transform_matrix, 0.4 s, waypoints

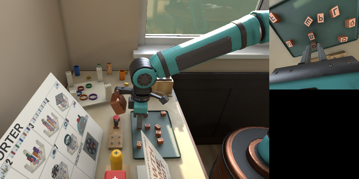R 800 33 38, 0 0 -100, 11 99 0, 21. Camera 871 588 572, -7 -82 -56, -100 6 3
matrix: -0.994 0.112 0.002 0.800 0.112 0.994 -0.002 0.033 -0.002 -0.002 -1.000 0.038; gripper: 0.021

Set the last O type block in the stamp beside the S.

matrix: -0.994 0.113 0.002 0.800 0.113 0.994 -0.002 0.033 -0.003 -0.002 -1.000 0.026
